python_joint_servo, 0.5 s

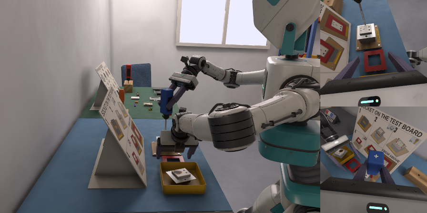R joints 72 40 -61 108 -101 63 3, 530 -17 199, 37 65 -67, 87 -50 0, 42. L joints 84 61 -105 119 -97 34 -9, 445 108 34, 26 -59 -76, -91 -41 0, 112. Torso joints 296. Base. Camera 190 1054 507, 31 -91 -27, -94 -33 4
right.servo_j([1.250, 0.694, -1.059, 1.887, -1.763, 1.091, 0.053])
right.gripper.move(0.042)
left.servo_j([1.468, 1.056, -1.830, 2.077, -1.687, 0.595, -0.152])
left.gripper.move(0.112)
torso.move(0.296)
base.move(0.000, 0.000, 0.000)

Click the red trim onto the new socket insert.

right.servo_j([1.367, 0.643, -1.023, 1.737, -1.724, 1.174, 0.059])
right.gripper.move(0.032)
left.servo_j([1.459, 1.035, -1.871, 2.056, -1.725, 0.555, -0.137])
left.gripper.move(0.072)
